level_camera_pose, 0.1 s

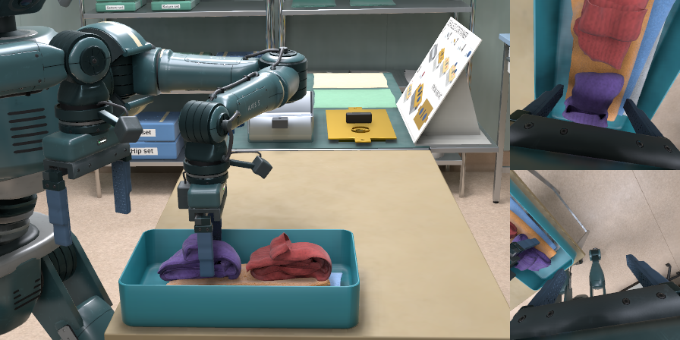R -216 370 930, 0 100 -1, -47 -1 -88, 109. L -81 503 1114, 1 100 -1, -6 -1 -100, 110. Base. Camera 576, -1 32 95, 100 3 0
R446593482500600499453499412109 L480626528501600499494499400110 B500500500

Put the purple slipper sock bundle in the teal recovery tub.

L480618529
